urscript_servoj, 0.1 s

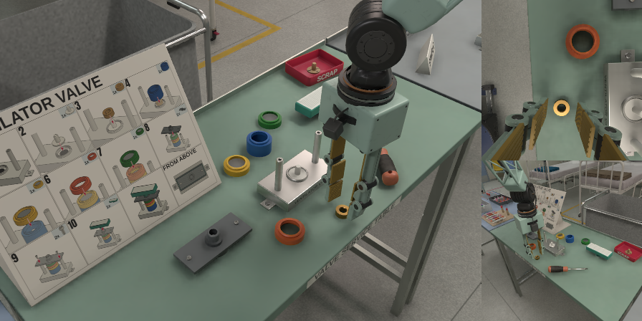R joints -32 47 97 0 36 -47, 721 437 44, 0 0 -100, 98 -19 0, 48. Torso joints 156. Camera 379 1066 736, 53 -54 -66, -71 -70 0
servoj([-0.5633, 0.8171, 1.6972, 0.0038, 0.6261, -0.8228])
rq_move(185)
set_torso([0.156])

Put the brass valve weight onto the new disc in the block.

servoj([-0.5632, 0.8322, 1.6998, 0.0042, 0.6076, -0.8232])
